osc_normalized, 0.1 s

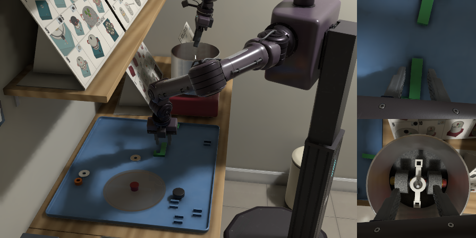R 491 -13 317, 20 14 -97, 53 -85 -1, 54. L 420 349 38, 14 -27 -95, -88 -47 0, 36. Base. Camera -370 1515 1008, 45 -72 -52, -85 -53 1

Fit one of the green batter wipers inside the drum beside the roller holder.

[0.000, 0.000, 0.000, 0.000, 0.000, 0.000, 0.02, 0.001, -0.007, -0.033, 0.000, 0.000, 0.000, 0.35, 0.000, 0.000, 0.000]
